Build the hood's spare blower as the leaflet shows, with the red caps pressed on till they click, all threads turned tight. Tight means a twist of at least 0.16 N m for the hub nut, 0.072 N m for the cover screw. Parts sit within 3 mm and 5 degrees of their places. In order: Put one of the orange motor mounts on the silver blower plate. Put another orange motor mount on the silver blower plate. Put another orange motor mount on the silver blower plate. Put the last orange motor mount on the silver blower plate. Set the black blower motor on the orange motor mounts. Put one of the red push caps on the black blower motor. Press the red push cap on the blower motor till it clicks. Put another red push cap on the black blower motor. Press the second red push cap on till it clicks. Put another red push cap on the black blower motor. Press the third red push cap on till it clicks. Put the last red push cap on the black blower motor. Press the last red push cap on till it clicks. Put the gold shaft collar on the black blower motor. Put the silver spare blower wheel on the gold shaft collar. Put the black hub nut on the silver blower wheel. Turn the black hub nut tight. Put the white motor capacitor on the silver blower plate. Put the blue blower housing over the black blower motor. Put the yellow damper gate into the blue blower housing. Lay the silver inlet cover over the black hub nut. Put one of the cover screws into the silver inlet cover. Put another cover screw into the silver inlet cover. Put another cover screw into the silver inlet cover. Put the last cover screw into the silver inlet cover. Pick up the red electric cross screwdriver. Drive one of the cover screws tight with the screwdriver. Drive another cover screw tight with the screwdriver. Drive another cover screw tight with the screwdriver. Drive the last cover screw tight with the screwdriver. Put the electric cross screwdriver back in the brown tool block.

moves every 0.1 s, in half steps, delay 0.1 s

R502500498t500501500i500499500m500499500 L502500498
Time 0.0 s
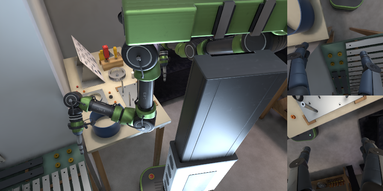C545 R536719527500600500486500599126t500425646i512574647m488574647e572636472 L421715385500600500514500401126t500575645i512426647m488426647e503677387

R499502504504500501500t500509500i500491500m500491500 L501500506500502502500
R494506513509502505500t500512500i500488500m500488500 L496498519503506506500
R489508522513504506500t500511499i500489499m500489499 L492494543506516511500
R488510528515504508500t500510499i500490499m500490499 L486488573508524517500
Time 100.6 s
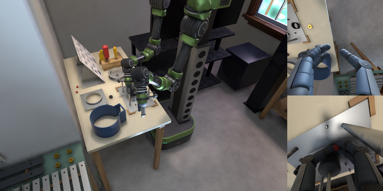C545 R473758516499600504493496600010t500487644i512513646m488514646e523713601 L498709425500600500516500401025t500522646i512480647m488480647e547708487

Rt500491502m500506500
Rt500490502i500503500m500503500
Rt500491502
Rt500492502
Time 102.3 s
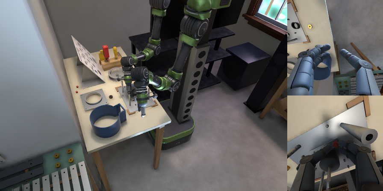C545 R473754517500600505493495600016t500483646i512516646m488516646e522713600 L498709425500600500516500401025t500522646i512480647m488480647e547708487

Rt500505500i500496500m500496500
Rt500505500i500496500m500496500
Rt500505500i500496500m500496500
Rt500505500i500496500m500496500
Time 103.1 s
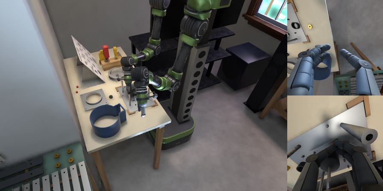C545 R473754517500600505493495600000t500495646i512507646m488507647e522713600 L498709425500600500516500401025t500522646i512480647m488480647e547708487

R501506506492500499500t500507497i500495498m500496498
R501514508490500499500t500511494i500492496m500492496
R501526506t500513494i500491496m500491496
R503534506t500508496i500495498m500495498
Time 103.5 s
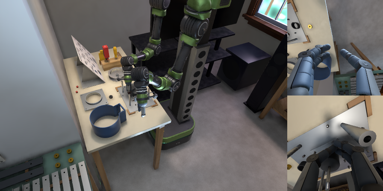C545 R473754517500600501493499600000t500497645i512504646m488505646e523713602 L499709425500600500516500401025t500522646i512480647m488480647e547708487

R501540508t500504499i500498500m500499500
R501540510m500499500
R501534510
R501522510
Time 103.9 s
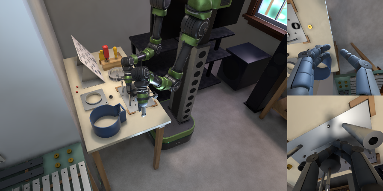C545 R473755516499600498493501600000t500496645i512503645m488502644e524713602 L499709425500600500516500401025t500522646i512480647m488480647e547708487

R501508510
R501484510
R501456510
R501432508
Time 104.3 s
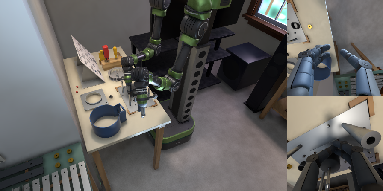C545 R473754517500600500493500600000t500496645i512504646m488504645e524714602 L498710424500600500516500401025t500522646i512480647m488480647e547708487

R503416504t500502499i500499499m500499500
R502426502
R502444502t500503498i500497498m500498499
R500466502t500505497i500496498m500496498
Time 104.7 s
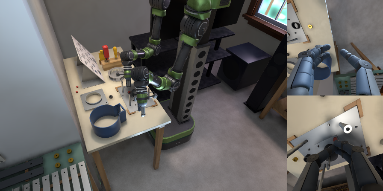C545 R473742517500600500493500600000t500497645i512505646m488505646e522713601 L498709425500600500516500401025t500522646i512480647m488480647e547708487

Rt500506497i500495498m500495498
Rt500508496i500494497m500494497
R502500502t500502499i500498499m500498499
Rt500501500i500499500m500499500
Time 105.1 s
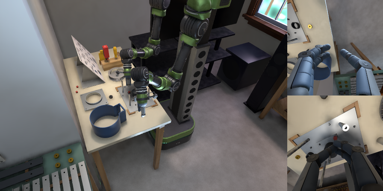C545 R473739517500600500493500600000t500497644i512504646m488504645e521713600 L498709425500600500516500401025t500522646i512480647m488480647e547708487

hold
Rm500499500
Rt500501500i500499500m500499500
hold
Rt500501499
Rt500500499m500500499
hold
Rt500502499i500499499m500499499
R500500502m500499500
R500490502t500496500i500504500m500504501
R500476502t500487501i500512501m500512501
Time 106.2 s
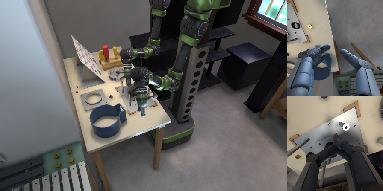C545 R473739517500600500493500600000t500496645i512505646m488505646e521713599 L498709425500600500516500401025t500522646i512480647m488480647e547708487

R500454502t500482501i500516501m500516501
R502436502t500485500i500513500
R502418502t500492500
R502412502
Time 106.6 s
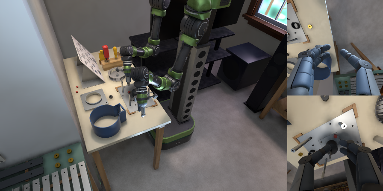C545 R473732517500600500493500600024t500479645i512520647m488520647e520713598 L498709425500600500516500401025t500522646i512480647m488480647e547708487

R501424504
R501444504
R501468504
hold
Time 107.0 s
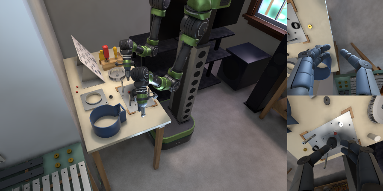C545 R473720517500600500493500600027t500478645i512522646m488522647e517712593 L498709425500600500516500401025t500522646i512480647m488480647e547708487

hold
hold
R502502502
hold
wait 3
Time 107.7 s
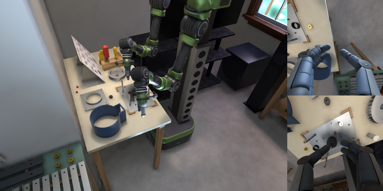C545 R473719517500600500493500600027t500478645i512522646m488522647e516711592 L498709425500600500516500401025t500522646i512480647m488480647e547708487

hold
B499500502
B495503512
R502502502 B488506527
B484508536
B485507532
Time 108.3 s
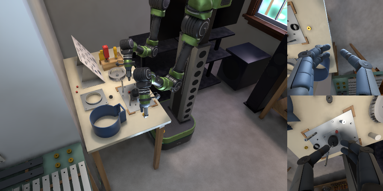C545 R476719514501600500489500599027t500478645i512522646m488522647e517711590 L505709422500600500519500402025t500522646i512480647m488480647e552708486

B492505518
B500502513
B506502521
B509503538
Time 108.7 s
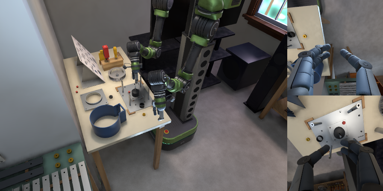C545 R487719507499600500483500598027t500478645i512522646m488522647e520711586 L522709417499600500526500403025t500522646i512480647m488480647e562708484

B511505552
B512507564
B513509571
B514509574
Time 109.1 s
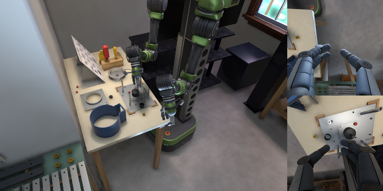C545 R491719492500600500470500595027t500478645i512522646m488522647e516711575 L537709408500600500539500408025t500522646i512480647m488480647e570708479

B514508573
B513507568
B511507559
B509505547
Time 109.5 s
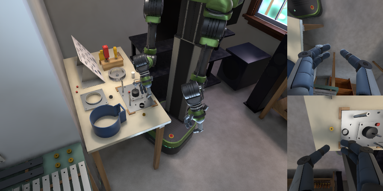C545 R506719469500600500450500587027t500478645i512522646m488522647e512711556 L569709397500600500557500418025t500522646i512480647m488480647e586708474

B506504532
B503501516
hold
hold
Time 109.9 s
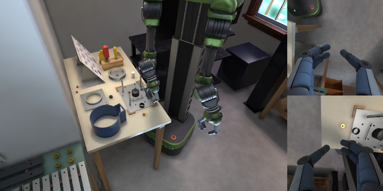C545 R515719460500600500442500581027t500478645i512522646m488522647e512711547 L585709394499600500565500424025t500522646i512480647m488480647e594708473

hold
hold
hold
hold
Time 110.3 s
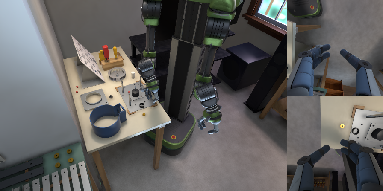C545 R514719461500600500442500582027t500478645i512522646m488522647e512711547 L584709395500600500565500424025t500522646i512480647m488480647e593708473

hold
hold
R491502507500494500500
R479502511500486500500
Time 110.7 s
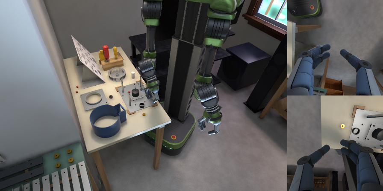C545 R514719460500600500442500581027t500478645i512522646m488522647e512711547 L584709395500600500565500424025t500522646i512480647m488480647e593708473

R460504516498472500500
R444504520496462499500
R429502516492456499500
R422500508488454500500
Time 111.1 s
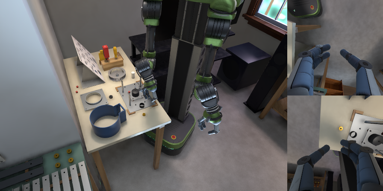C545 R510719462500600499433500574027t500478645i512522646m488522647e510711547 L584709395500600500565500424025t500522646i512480647m488480647e593708473

R417496497482454500500
R416496487476456501500
R410492478472458504500
R403492471469462506500
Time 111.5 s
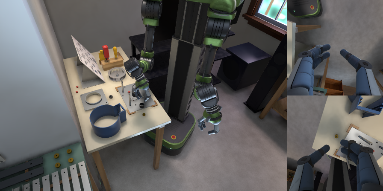C545 R497719462501600491417506555027t500478645i512522646m488522647e506711546 L584709395500600500565500424025t500522646i512480647m488480647e593708473

R394492464465464511500
R387492459464466517500
R383494459465468523500
R382494459466470529500
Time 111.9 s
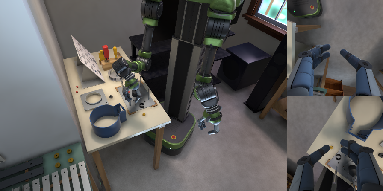C545 R481718456500597474407510536027t500478645i512522646m488522647e500709543 L584709395500600500565500424025t500522646i512480647m488480647e593708473

R380498466470472534500
R383500469473472540500
R386502477480474543500
R391504482484474547500
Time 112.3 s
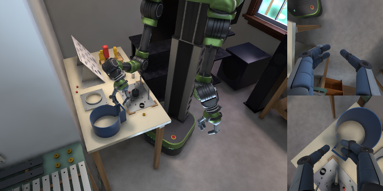C545 R462717449491590457402499519027t500478645i512522646m488522647e494707540 L584709395500600500565500424025t500522646i512480647m488480647e593708473

R396504490489474550500
R400504495493474551500
R406504503497474551500
R410506506501474550500
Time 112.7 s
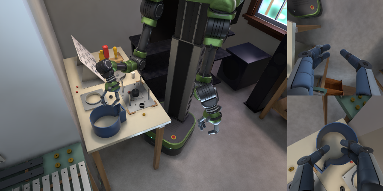C545 R445717446475582448403474506027t500478645i512522646m488522647e489705539 L584709395500600500565500424025t500522646i512480647m488480647e593708473

R416504509505472550500
R421504513507472550500
R426504518510470547500
R430506522514470546500
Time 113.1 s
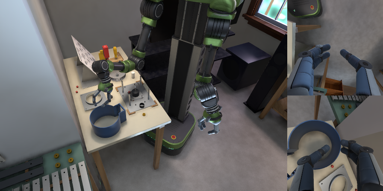C545 R431718447462574444414450492027t500478645i512522646m488522647e487704538 L584709395500600500565500424025t500522646i512480647m488480647e593708473

R433506523518470544500
R437506527520470542500
R441506528523470539500
R444506532525470539500
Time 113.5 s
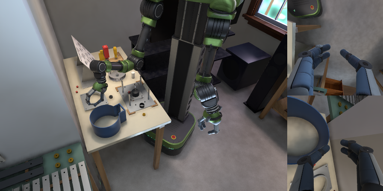C545 R419718450454568443431432474027t500478645i512522646m488522647e485703537 L584709395500600500565500424025t500522646i512480647m488480647e593708473

R448506533527470537500
R450508537529468534500
R455508538532468530500
R455510540534468528500
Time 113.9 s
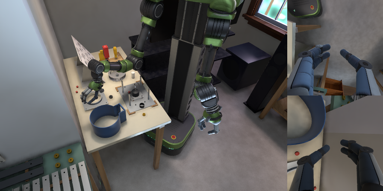C545 R411719455450566444452425454027t500478645i512522646m488522647e484703537 L584709395500600500565500424025t500522646i512480647m488480647e593708473

R458510544536468525500
R460512546537468523500
R464512549539468521500
R467512551541470517500
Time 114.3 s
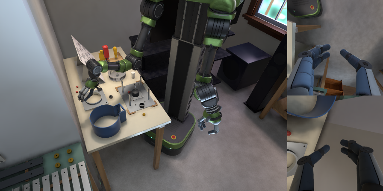C545 R404721462450569448473431433027t500478645i512522646m488522647e482702537 L584709395500600500565500424025t500522646i512480647m488480647e593708473

R469514555542470514500
R470516559544470510500
R472518562543468506500
R474518564545468502500
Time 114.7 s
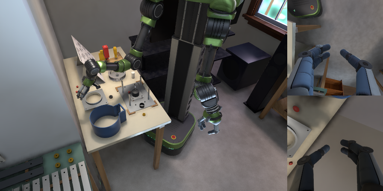C545 R398723470452576456491446416027t500478645i512522646m488522647e481701537 L584709395500600500565500424025t500522646i512480647m488480647e593708473

R479520565544468498500
R481524569544470496500
R484526573543470492500
R486528575541470488500
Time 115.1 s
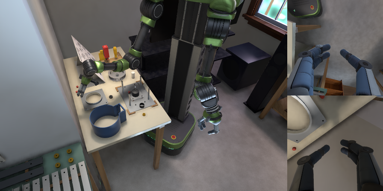C545 R395726480459585468507468406027t500478645i512522646m488522647e479701538 L584709395500600500565500424025t500522646i512480647m488480647e593708473

R488528574540470482500
R490530576537470479500
R492532578535470475500
R492532578533468473500
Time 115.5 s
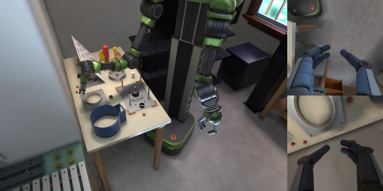C545 R393730492470594481522488403027t500478645i512522646m488522647e477700539 L584709395500600500565500424025t500522646i512480647m488480647e593708473

R488532578529466472500
R484532575525464472500
R477534572519460475500
R468532565515458478500
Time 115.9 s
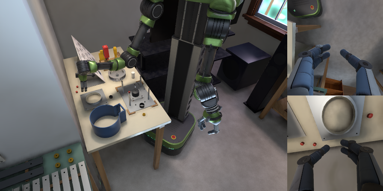C545 R391736504487599493538499407027t500478645i512522646m488522647e473700541 L584709395500600500565500424025t500522646i512480647m488480647e593708473

R457532556510454485500
R446528550507452489500
R437526545503448494500
R433524539502448498500
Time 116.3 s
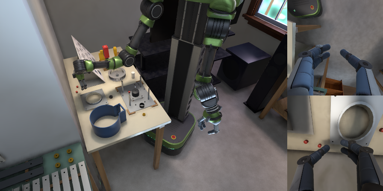C545 R385741513499600499559500419027t500478645i512522646m488522647e470699544 L584709395500600500565500424025t500522646i512480647m488480647e593708473

R430524536502448500500
R434524531500452502500
R451516523500464502500
hold
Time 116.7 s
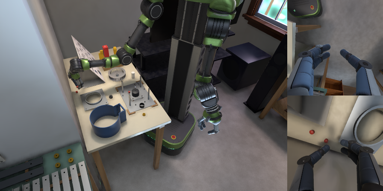C545 R374744519501600500579500439027t500478645i512522646m488522647e465697547 L584709395500600500565500424025t500522646i512480647m488480647e593708473

hold
R498502502
hold
hold
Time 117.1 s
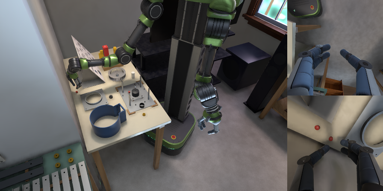C545 R371745521500600500584500446027t500478645i512522646m488522647e464696548 L584709395500600500565500424025t500522646i512480647m488480647e593708473

R485518508500488500500
R470534514500478500500
R470546516500476500500
R479544511
R491530507
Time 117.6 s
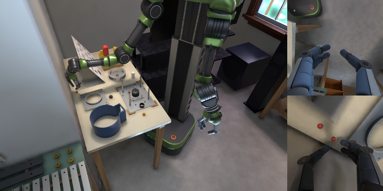C545 R367749522500600500589500453027t500478645i512522646m488522647e462695548 L584709395500600500565500424025t500522646i512480647m488480647e593708473

R498516502
hold
hold
hold
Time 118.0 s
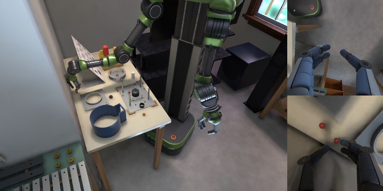C545 R366753523500600500590500456027t500478645i512522646m488522647e462695549 L584709395500600500565500424025t500522646i512480647m488480647e593708473

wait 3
R502498500
hold
hold
R502500500
hold
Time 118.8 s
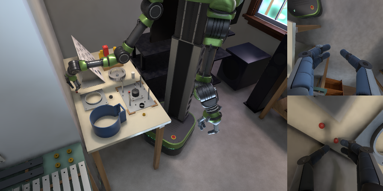C545 R366753523500600500590500456027t500478645i512522646m488522647e462695549 L584709395500600500565500424025t500522646i512480647m488480647e593708473

hold
R502512502
R502524502
R503540504500498500500
R503550504
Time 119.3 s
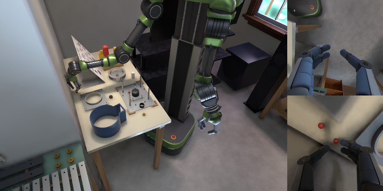C545 R366755523500600500590500456027t500478645i512522646m488522647e462695549 L584709395500600500565500424025t500522646i512480647m488480647e593708473

R503550504
R502542502
R502526502
hold
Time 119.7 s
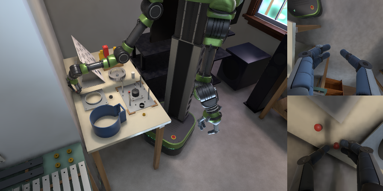C545 R366762523500600500590500457027t500478645i512522646m488522647e461694549 L584709395500600500565500424025t500522646i512480647m488480647e593708473

Rt500499500
hold
R502508502m500501500
hold
Rt500503500i500496500m500496500
Rt500504500
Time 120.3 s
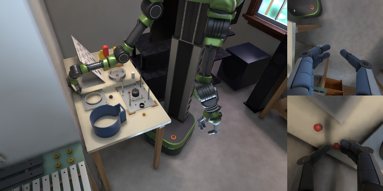C545 R366762523500600500590500457027t500478645i512522646m488522646e461694549 L584709395500600500565500424025t500522646i512480647m488480647e593708473

Ri500496500
Rt500504500i500496500m500495500
Rt500504500i500496500
R504508501t500504500i500496500m500495500
Rt500504500i500496500m500495500
